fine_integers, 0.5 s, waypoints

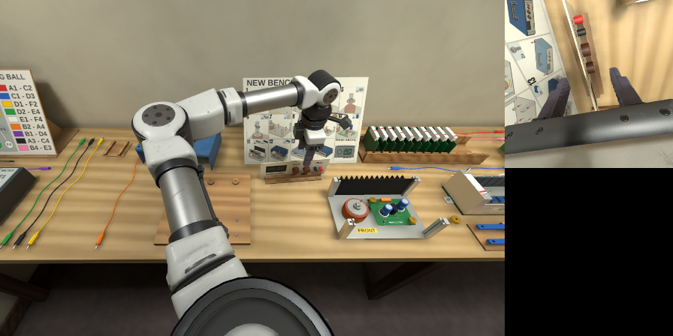R 740 -162 128, 5 0 -100, -100 -9 -5, 60. Base. Head 0 48. Camera 249 0 609, 67 0 -74, 0 -100 0
74034,-16216,12791,-22912,21007,-512,5981,0,0,0,-9,8391

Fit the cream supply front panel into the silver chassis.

74696,-14317,11551,-22950,20865,-494,5981,3,9,0,-10,8386
